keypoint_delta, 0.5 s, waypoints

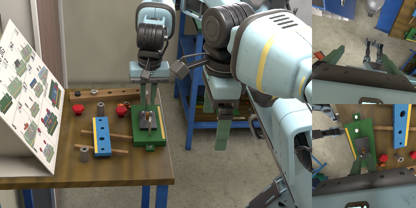R 11 778 1179, -1 100 -1, -99 -1 -11, 17. L 138 540 744, 0 100 0, -9 0 100, 110. Base. Camera 876, 3 56 83, 100 -5 0

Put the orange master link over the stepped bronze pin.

R476473534505500527496500476 L500500500 B500500500
